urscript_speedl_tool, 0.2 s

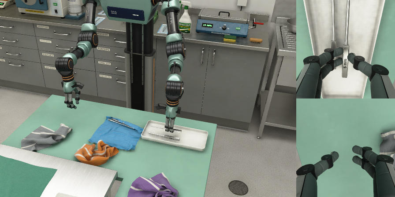R -382 947 1388, 12 99 -4, -32 0 -95, 27, tips 0 -23 145, 12 21 147, -12 21 146. L 124 986 1236, 0 100 0, 31 0 95, 7, tips 0 12 145, 12 -12 146, -12 -12 146. Base. Camera 1884, 1 55 84, 100 -1 0

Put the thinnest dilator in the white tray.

speedl(in_tool([0.000, 0.000, 0.000, 0.00, 0.00, 0.00]), a=5) # right
rq_move(200) # right
set_thumb([0.000, 0.000, 0.000]) # right
set_index([0.000, 0.000, 0.000]) # right
set_middle([0.000, 0.000, 0.000]) # right
speedl(in_tool([-0.006, 0.024, 0.024, 0.00, 0.00, 0.00]), a=5) # left
rq_move(255) # left
set_thumb([0.000, 0.006, 0.004]) # left
set_index([0.000, 0.000, 0.000]) # left
set_middle([0.000, 0.000, 0.000]) # left
set_base([0.000, 0.000, 0.00])
